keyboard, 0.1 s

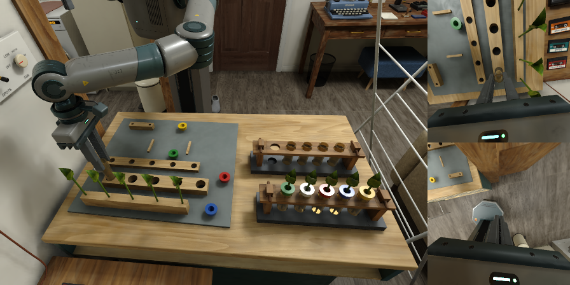R -533 226 945, 0 100 0, -90 0 43, 2. L -345 498 434, 0 100 0, -9 0 -100, 25. Base. Camera 1485, -4 71 70, 100 5 0

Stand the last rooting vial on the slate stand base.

R> z4 L> d1 r15 x24
